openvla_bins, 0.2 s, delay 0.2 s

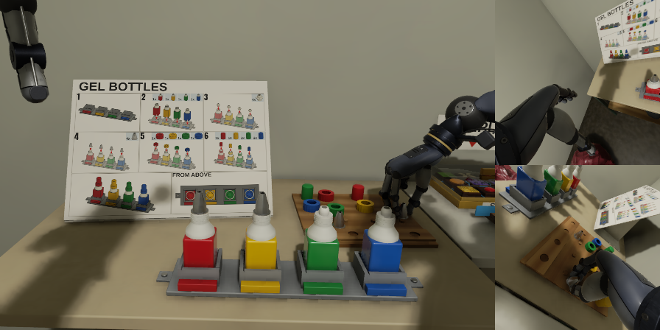R 322 90 791, -2 95 31, -100 0 -5, 11, tips 14 34 125, 25 60 126, 6 59 125, -10 40 60, -21 40 54. L -180 -64 278, -2 95 31, 75 22 -62, 96, tips 15 12 123, 21 -106 124, 4 -106 125, -13 -107 122, -28 -104 102. Base. Camera 351, 2 -95 -31

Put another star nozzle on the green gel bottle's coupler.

128 104 120 128 128 128 0 128 128 128 128 128 128 128 128 128 128 128 128 128 128 128 128 128 128 128 128 128 255 128 128 128 128 128 128 128 128 128 128 128 128 128 128 128 128 128 128
